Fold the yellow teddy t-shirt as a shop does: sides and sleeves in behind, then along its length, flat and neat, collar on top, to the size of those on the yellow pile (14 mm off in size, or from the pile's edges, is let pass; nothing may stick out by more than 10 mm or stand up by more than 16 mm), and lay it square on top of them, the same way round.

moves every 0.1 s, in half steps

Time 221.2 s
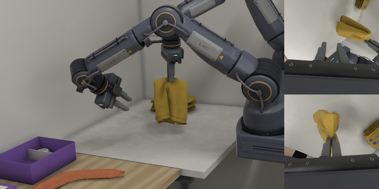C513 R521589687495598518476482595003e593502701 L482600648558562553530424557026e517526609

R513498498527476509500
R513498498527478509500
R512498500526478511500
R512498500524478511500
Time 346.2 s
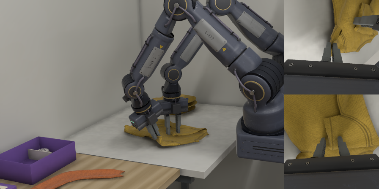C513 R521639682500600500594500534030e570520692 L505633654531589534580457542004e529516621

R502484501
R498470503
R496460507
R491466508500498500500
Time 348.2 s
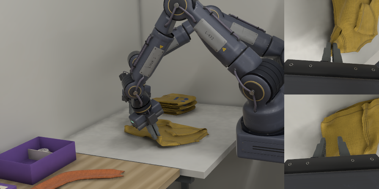C513 R485628696492599507571500571030e560535698 L505633654531589534580457542004e529516621

R467506509506490506500
R481502505502494504500
hold
hold
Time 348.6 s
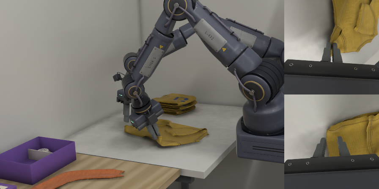C513 R480629697490599509567500574030e558539697 L505633654531589534580457542004e529516621

hold
R495506501499500497500
R486514504496500495497
R481522505495500493500
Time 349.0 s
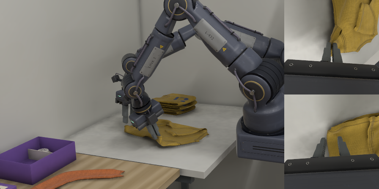C513 R479631698492599508567500574030e557543697 L505633654531589534580457542004e529516621

R481524505492500493500
R486528504494500494500
R494526503496500495500
R499524502
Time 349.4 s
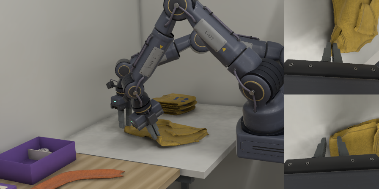C513 R475636699496600504567500574027e553555698 L505633654531589534580457542004e529515621

R501522503498500499500
R502518501
R502514501
R503508499
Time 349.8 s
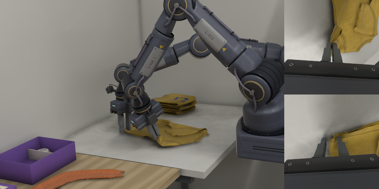C513 R475641699497600503567500574027e552559698 L505633654531589534580457542004e529515621

hold
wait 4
R503502502
R502504501
hold
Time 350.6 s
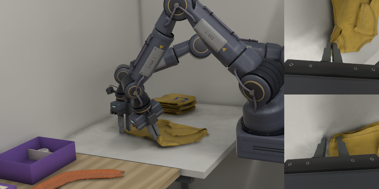C513 R475641699497600503567500574027e552560698 L505633654531589534580457542004e529516621

R504504500
R504504500498500499495
hold
hold
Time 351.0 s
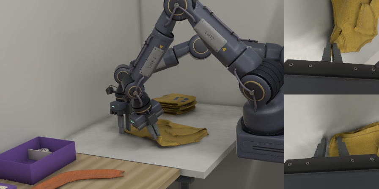C513 R475641699497600503567500574027e552560698 L505633654531589534580457542004e529516621

R504506500
hold
hold
R503504499500500500497
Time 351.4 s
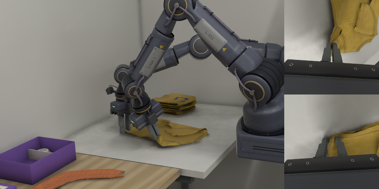C513 R475641699497600503567500574022e552560698 L505633654531589534580457542004e529516621

R504506500
R506506501499500502494
R507504504
R507504504498500499497
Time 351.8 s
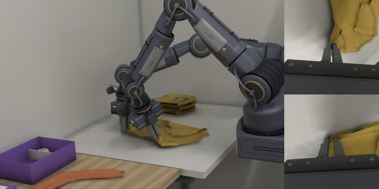C513 R475641699497600503567500574013e552559698 L505633654531589534580457542004e529516621

R507506504
R507506504500500500497
hold
R507506504500500500497
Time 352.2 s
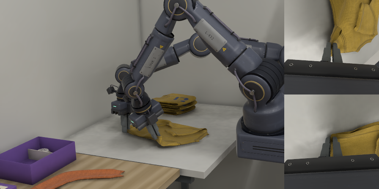C513 R476641700497600503567500574006e552558698 L505633654531589534580457542004e529516621

R509506505
R509506505
R509504505
R509506505
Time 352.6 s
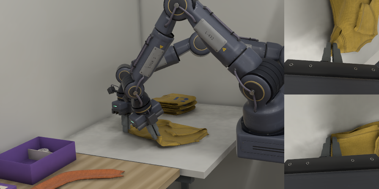C513 R476641700497600503567500574004e553557699 L505633654531589534580457542004e529516621

hold
hold
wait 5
R505502503498500499500 L504490505499498502500
R506498506 L507482508499496502500
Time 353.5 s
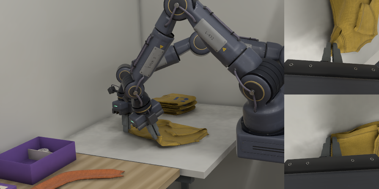C513 R477641701497600503567500574004e553557699 L505633655530589534580457542004e530515621

R506494506497500501500 L508474509497494501500
R505490503 L510472510497492501500
R504484500496498502500 L513470514495490501500
R503482499495498504500 L516470516495488501500
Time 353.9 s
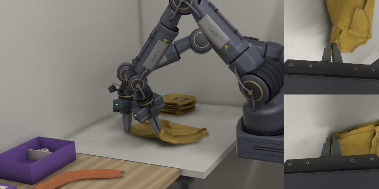C513 R477640701497600501566502575004e553554701 L507627657528590534577459548004e535511621

R503480502495500504500 L519470520495486501500
R507480504494500506500 L523470525493484500500e538478518
R508476509491500508500 L528470532493480500500e544478523
R513474514488500509500 L534470541491476499500
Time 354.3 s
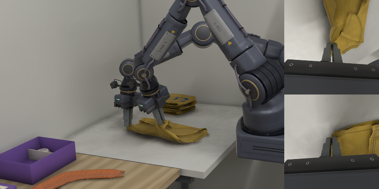C513 R478636702492600496566508575004e556548705 L511621662523592532571462559004e543506624

R517476519487500511500 L540474546490474501500
R519482520486500513500 L543482550490472501500
R523490525485500514500 L545498554490468501500
R523496527482500515500 L547512555490466501500
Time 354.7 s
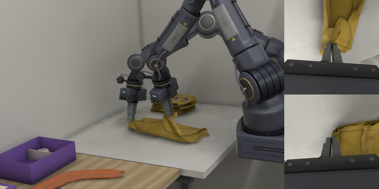C513 R481632706484598486565521573004e562540714 L520618672516594529558467575004e554502630

R525500528482498515500 L545524554490468501500
R524502530482498515500 L544530551490470501500
R522506526482500515500 L539536544492474502500
R518508522485500514500 L532534537493478500500
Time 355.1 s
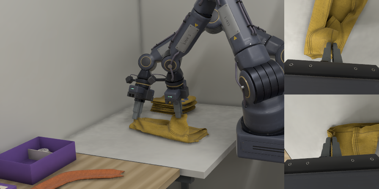C513 R486633713473593474561537570004e569538727 L528624683509596525540473588004e562505641

R514512515486500513500 L525536528494482499500
R513514514487500511500 L522536526496484500500e519526548
R512514511491500508500 L517532519497488501500
R509512508493500508500 L513524514497490501500
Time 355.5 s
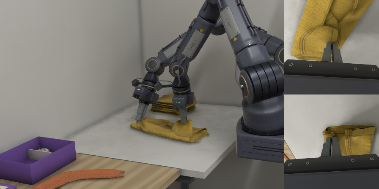C513 R489636716466588466558548566004e574540736 L533632689506597522530477593004e566510651

R508510507494500506500 L509520508497492501500
R506508506493500505500 L506518506497494501500
R505506503 L504514505499496502500
R503506502496500502500 L505510503499498502500
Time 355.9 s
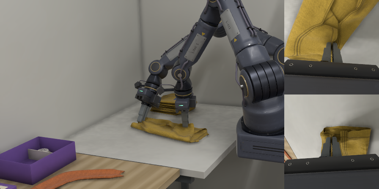C513 R490638717463585462556553564004e576543741 L534636690505598521525479594004e567512654

R503506499498500503500 L504508500499498502500
R503504502 L502506501
L500504500
R501500498
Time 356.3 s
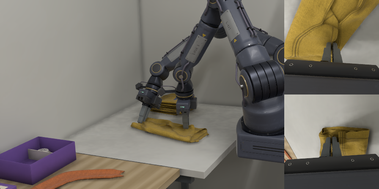C513 R490639718462584461555554563004e577544742 L535637691504598520525480595004e568513656

hold
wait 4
R499498497
hold
hold
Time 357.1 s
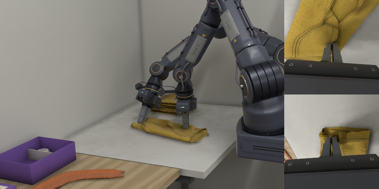C513 R490639718462584461555554563004e576544742 L535637691504598520525480595004e567513656

hold
R497496494 L500502496
R494494490499500502510 L500504496498498499508
R495494488499500502506 L503502499
R496494491500500500515 L503498506500500500518
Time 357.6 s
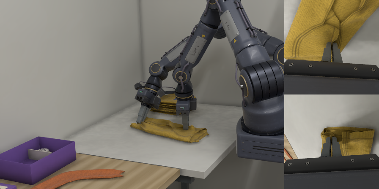C513 R489638716461584461555555563004e576544741 L535638691504598519524480595004e567514656

R495494493500500500500 L502496508
R495494493 L502498508500500500510
L502498508
L503498506
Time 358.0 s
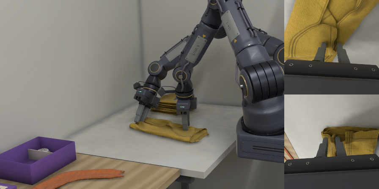C513 R488638715461584461555555563019e575544740 L535638693504598519524480595028e569514657

hold
R503496499 L503498499
R507490504 L501492498
R511484509500502500503 L501482498500502500500
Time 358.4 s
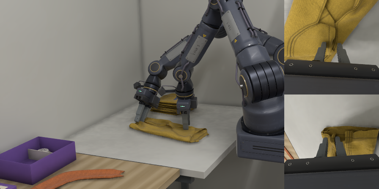C513 R488637716461584461555555563019e576543741 L535637693504598519524480595028e569514657

R514474515500508493500 L499468495502512501500
R517466519498516487504 L493458492502524501500
R515470513497522485500 L483464486502532501500
R511482509497524485500 L472476481503538502500
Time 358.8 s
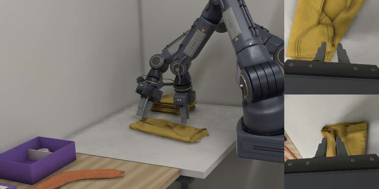C513 R491631719464586464565551556023e578537739 L533630692506598519538480590028e568510652

R508488507496524484500 L467484477505538503500
R505488507495524485503 L466486476507538504500e460494473
R507488508496526486500 L466484476506540506500
R508488507497526485500 L465484477506540506500
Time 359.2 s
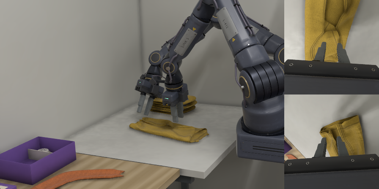C513 R492629721467588467579545542026e577534735 L526627687509597521562478575028e560508646

R509488508497524485500 L466484478505538503500
R508488507496524486500 L467486477505538503500
R509488508496526486500 L466486476506540506500
R508488507498526487503 L467486477508538507503
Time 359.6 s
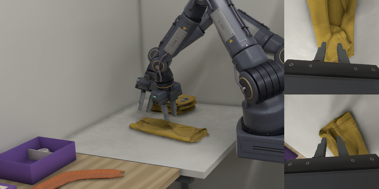C513 R494627723471591470589537525026e577531732 L519624683513597522581477554028e553508640

R507488508499526486500 L466484476509538505500
R508488507498526487504 L467486477507538504500
R508488507498526487500 L465486477507538504500
R509488508498526487500 L466486478509538505500
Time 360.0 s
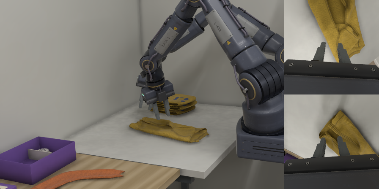C513 R495625724474593474596529507030e576528728 L511622678516596523593478528031e546508633

R508492509498528487500 L464490479508538507500
R510496510498528487500 L463496483508536507500e471512486
R512498511499528486500 L462498485509536505500e469516489
R512498511501528487500 L462500485509534505500
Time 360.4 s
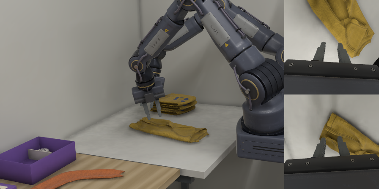C513 R497624727478595478597519487030e575527725 L503620675519595525598481501031e539510629

R511496509500528488500 L461500484509534508500
R512496511502528489500 L462498485509534508500
R511496513502528489500 L461498484509534508500
R512496511502528489500 L462498485509534505500
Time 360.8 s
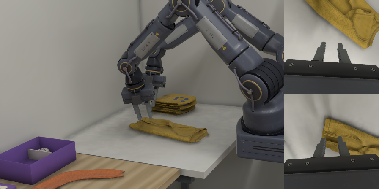C513 R499624729482597482594511467030e574525721 L495620672520594526596486475031e533513625

R510498510502528489500 L462500485509534505500
R510498510502530489500 L462498485509536508500
R512498511502530489500 L461498484511536509500
R512496511502530489500 L461498484511534509500
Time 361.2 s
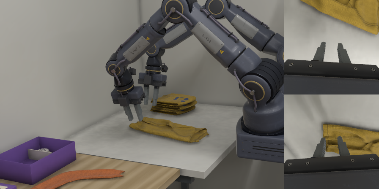C513 R501623732487598486585504448030e573525718 L486620669523594527587493451031e527518621

R512496511503528490500 L462500485510534506500
R512496511502526492500 L465500484510532506500
R509498505501518494500 L478498490507520504500
hold
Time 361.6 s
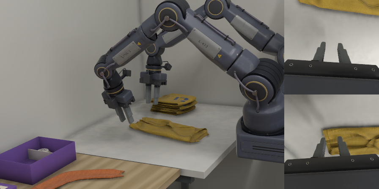C513 R503623734490599490575500434030e572525716 L479621666525593528575500434031e522522618

L502498501
R502498501
R502498501501492503500
R502498501504458505500 L499498506499500502500
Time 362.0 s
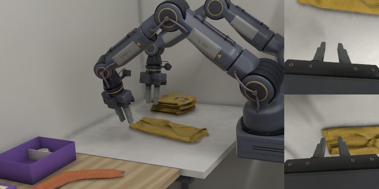C513 R503623734490599490576501435030e572525716 L479621666525593528575500434031e522522618

R503498502507420508500 L497498512496500502500
R503498502507398511500 L495498516496500502500
R503498502509396512500 L494500518498500503500
R503498499509396512500 L495500520498500503500
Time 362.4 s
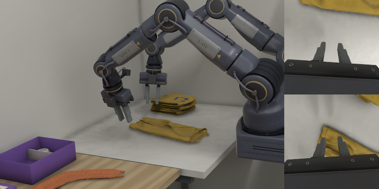C513 R503623734490599489599509493030e574525721 L478621669523594527575500433031e522523621

R501498498510392510500 L495502525496500502500
R502500501510394510500 L495502529496500502500
R501500498509394512500 L495504532495500504500
R503498499509396512500 L496504535e502516536
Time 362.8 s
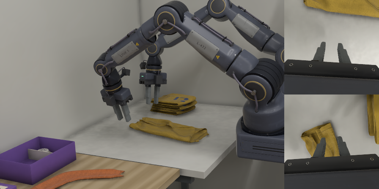C513 R503623734491599489575514565030e576527727 L476621675522595524575500433031e522526626

R503498499510394510500e510516531 L498504540497500505500
R503498499510394510500 L498506543494500506500
R503500499509396512500 L498506543494500506500
R501498498509394512500 L500508548495500504500
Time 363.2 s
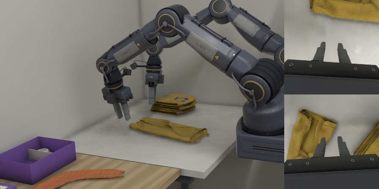C513 R503623734491599489509512599030e578529733 L476623684518596521574500433031e523529634

R503498499510394510500 L502510552494500506497
R501498498510394510500 L505512559494500506500
R500500500509404512500 L507514560494500506500
R495508497507436508500 L511516557494500506500
